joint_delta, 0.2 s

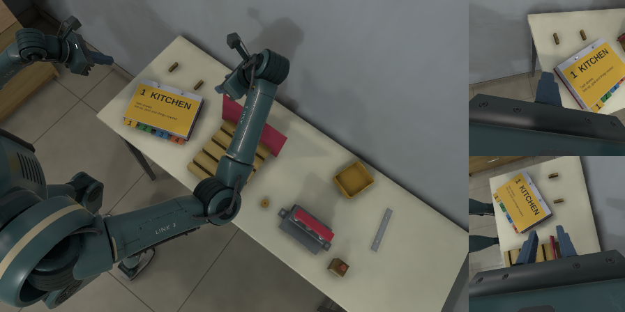R joints 65 32 -34 68 -98 103 -61, 574 -214 1017, 2 54 -84, 100 -4 0, 34. L joints 18 28 -23 125 -149 81 12, 481 139 923, 62 -33 -71, -47 -89 1, 0. Torso joints 396. Base. Camera 185 -458 1755, 30 14 -94, 57 -82 6

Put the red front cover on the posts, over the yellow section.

R504551490460525503431500 L500500500499500499500501 B500500500
